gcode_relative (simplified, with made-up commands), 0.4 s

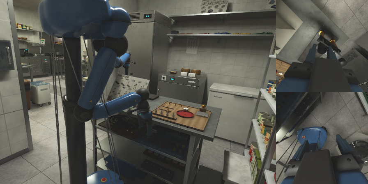R 269 -215 918, 15 0 -99, 8 -100 1, 94. L 462 735 1098, 0 1 -100, 44 90 1, 39. Base. Camera -126 -982 1383, 38 89 -26, 92 -38 5

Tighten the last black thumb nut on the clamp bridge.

T2 G91 G1 X0.2 Y0.0 Z0.5 A0.0 B0.0 C-0.3 S0.0
